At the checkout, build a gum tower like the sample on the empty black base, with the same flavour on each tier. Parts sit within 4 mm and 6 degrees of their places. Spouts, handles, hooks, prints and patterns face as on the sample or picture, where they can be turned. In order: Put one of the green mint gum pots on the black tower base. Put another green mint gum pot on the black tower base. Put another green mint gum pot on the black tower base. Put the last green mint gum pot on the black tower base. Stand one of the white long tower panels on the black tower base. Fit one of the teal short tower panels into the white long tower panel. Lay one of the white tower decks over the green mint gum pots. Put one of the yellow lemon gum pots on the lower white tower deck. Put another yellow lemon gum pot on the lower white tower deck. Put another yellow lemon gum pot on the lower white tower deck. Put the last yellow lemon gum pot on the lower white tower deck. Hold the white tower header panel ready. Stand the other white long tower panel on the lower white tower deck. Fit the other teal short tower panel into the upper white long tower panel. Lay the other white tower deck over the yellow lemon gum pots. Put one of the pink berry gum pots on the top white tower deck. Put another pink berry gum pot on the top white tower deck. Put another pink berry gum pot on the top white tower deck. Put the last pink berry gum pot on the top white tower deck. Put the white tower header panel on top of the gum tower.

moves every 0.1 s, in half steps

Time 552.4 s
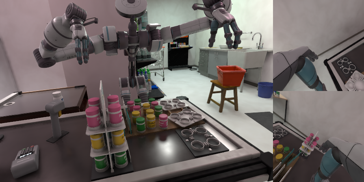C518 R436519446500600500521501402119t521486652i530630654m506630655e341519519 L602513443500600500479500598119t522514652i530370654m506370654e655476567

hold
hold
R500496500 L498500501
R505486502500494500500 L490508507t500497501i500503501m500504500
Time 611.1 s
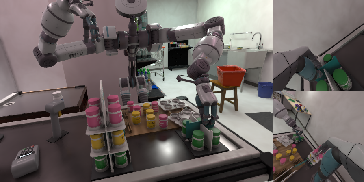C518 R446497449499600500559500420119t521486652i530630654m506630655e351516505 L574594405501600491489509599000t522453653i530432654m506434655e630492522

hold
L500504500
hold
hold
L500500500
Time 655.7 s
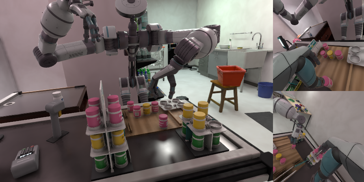C518 R446497449500600500559500420119t521486652i530630654m506630655e351515505 L532571438500600499590499456053t522478653i530405654m506405654e618502511

L432534610504580500500e462518474
L434538609504578500500e455518469
L438542603504574498500e453520470
L442542594502568499500e452520471
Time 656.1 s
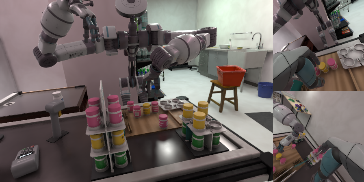C518 R446497449499600500559500420119t521486652i530630654m506630655e351516505 L517579462501600500549499413053t522478653i530405654m506405654e611505505

L452544578502552499500e459522476
L464544558503532501500e470522484
L481538534503514501500
L492526515502504499500
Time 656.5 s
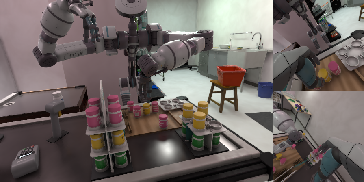C518 R446497449500600500559500420119t521486652i530630654m506630655e351515505 L510587473500600500530500405053t522478653i530405654m506405654e605509502

L498516505
hold
hold
hold
hold
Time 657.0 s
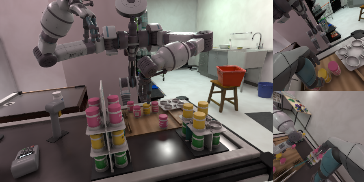C518 R446497449500600500559500420119t521486652i530630654m506630655e351515505 L510589473501600501530500405053t522478653i530405654m506405654e604511502

L500514500499500503500
L500530500
L501542502
L500544500e495518498
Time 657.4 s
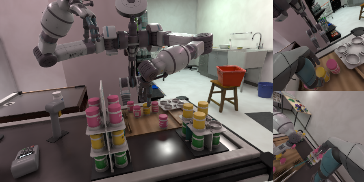C518 R446497449499600500559500420119t521486652i530630654m506630655e351515505 L510594473500600501530501405053t522478653i530405654m506405654e604514502

L500538500
L500528500
L500514500
hold
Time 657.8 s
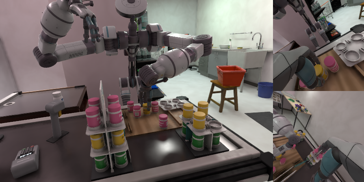C518 R446497449500600500559500420119t521486652i530630654m506630655e351516505 L510600473500600501530501405053t522478653i530405654m506405654e603517502

hold
hold
Lt500497500i500503500m500503500
Lt500493500i500506500m500507500
Lt500490500i500509500m500510500
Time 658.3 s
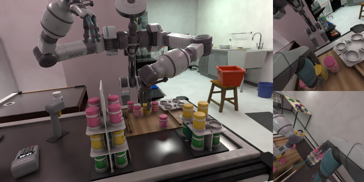C518 R446497449500600500559500420119t521486652i530630654m506630655e351516505 L510600473500600500530500405044t522474653i530410654m506410654e603517502

Lt500489500i500510500m500511500
Lt500501500i500501500m500507500
Lt500497499i499501500m500499500
Lt501491498i499503499m500499499
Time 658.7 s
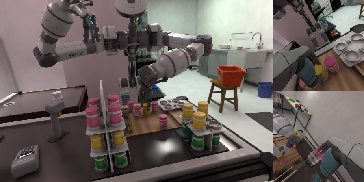C518 R446497449500600500559500420119t521486652i530630654m506630655e351516505 L510600473500600500530500405040t522473654i530412655m506414655e603517502

Lm500498499
L500492500t500490498i500506499m500503499
L500480500i500507499
L505458493500496500500m500504499
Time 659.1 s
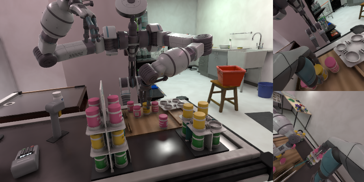C518 R446497449500600500559500420119t521486652i530630654m506630655e351516505 L510598473500600500530500405038t521471653i530412655m506413654e604516502

L514434484500488500500e521462507
L529414465500470500500e538450517
L546408445500448500500t501490498e555452530
L563414428500434500500i500507498e565460541
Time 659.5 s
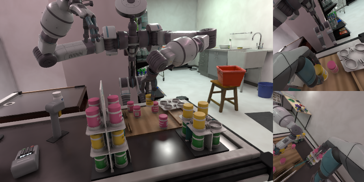C518 R446497449500600500559500420119t521486652i530630654m506630655e351516505 L517580465500600500555500416038t521471653i530412655m505413654e611507506

L571426419501428502500t501489498i500508498m500504499e564466544
L574434411501428502500t501488498i500509498e557468543
L578444410500428500500e553472543
L579446407498426501500e547472539
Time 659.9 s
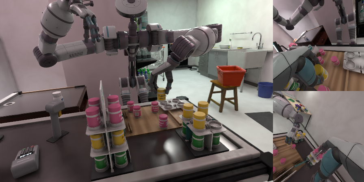C518 R446497449500600500559500420119t521486652i530630654m506630655e351516505 L531568449500600501586501448038t521471653i530412654m505414654e623500514

L579450407498426501500e541472538
L580450406498426501500e534472532
L580452406497428499500e527468527
L580454406497428499500e523470524
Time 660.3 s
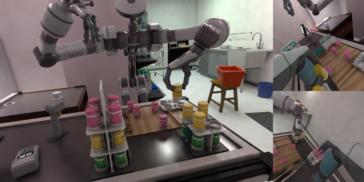C518 R446497449499600500559500420119t521486652i530630654m506630655e351516505 L550556428499600501600501505038t521471653i530412654m505414654e629495521

L579454404497428499500e516468519
L580464406497426499500e511468513
L579474404497428499500e502464508
L578496410497432499500
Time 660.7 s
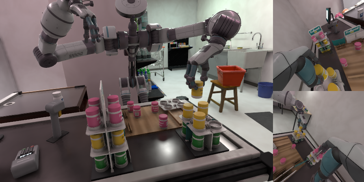C518 R446497449499600500559500420119t521486652i530630654m506630655e351516505 L567549408499600501584501554038t521471653i530412654m505414654e631488523

L570516416497438499500
L557556436499442498500
L540578451496448497500e494498492
L524584468496460497500
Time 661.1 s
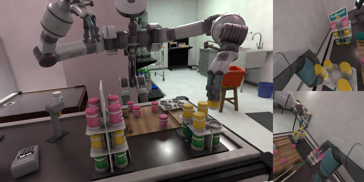C518 R446497449499600500559500420119t521486652i530630654m506630655e351515506 L578560396498600500556501583038t521471653i530412654m505414654e629487522

L512580483496474497500
L504560494496486497500
L500544500
L498524501499500498500
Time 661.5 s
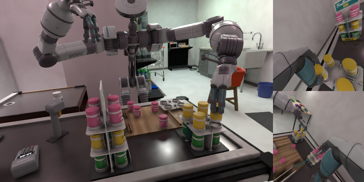C518 R446497449499600500559500420119t521486652i530630654m506630655e351516505 L579570394499600499549501587038t521471653i530412654m505414654e629490520

L498512501
hold
hold
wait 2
L501508502500498500500
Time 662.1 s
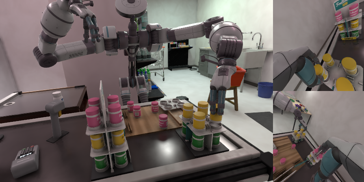C518 R446497449500600500559500420119t521486652i530630654m506630655e351516505 L579572394500600499549501587038t521471653i530412654m505414654e629491520

L501516502e499500498
L501522502500498500500e498504496
L500522500e497504499
L500518500
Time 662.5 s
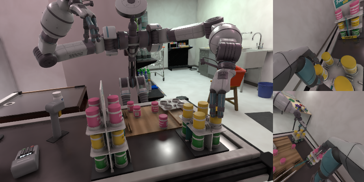C518 R446497449499600500559500420119t521486652i530630654m506630655e351516505 L579575395500600499548501588038t521471653i530412654m505414654e628491520

L500516500
L498514501
hold
hold
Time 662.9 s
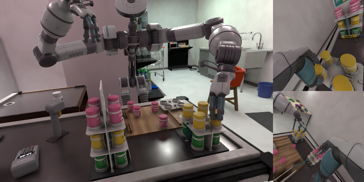C518 R446497449500600500559500420119t521486652i530630654m506630655e351515506 L579578394500600499548501588038t521471653i530412654m505414654e628492520

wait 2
R503502501502498499500
R505508502503498496500
R509514504504496496500
R513520507508496494500e493506508
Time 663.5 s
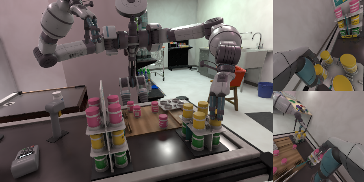C518 R447498450501600502561501421119t521486652i530630654m506630655e351516506 L579578394500600499548501588038t521471653i530412654m505414654e628492520

R518524509510494493500e491502509
R521530512513494489500e492504511
R525532514513494487500e491506513
R529538517517494485500e488506517
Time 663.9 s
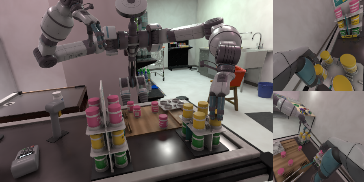C518 R452504452508599511564503423119t521486652i530630654m506630655e349517508 L579578395500600499548501588038t521471653i530412654m505414654e628493520

R530540521521494483500e484504521
R530544525525494479500e480504528
R532544529529496477500e480506528
R535544529529498474500e479506530
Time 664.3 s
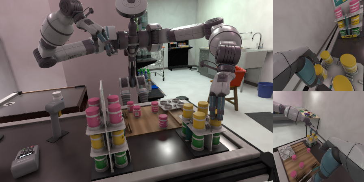C518 R458512457518595525568507427119t521486652i530630654m506630655e346518513 L579578394500600499548501588038t521471653i530412654m505414654e628493520

R536542531533500472500e479506530
R534540532537502470500e479504533
R533538530539506467500e478502536
R530534525543510465500e475502539
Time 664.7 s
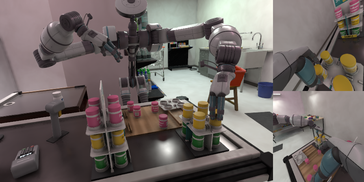C518 R467520466538579549569512428119t521486652i530630654m506630655e341519519 L579578394500600499548501588038t521471653i530412654m505414654e628493520

R526532521546516463500e476500541
R522528513551520463500e473498545
R517526503554526464500e475494544
R509526491556532465500e477492543
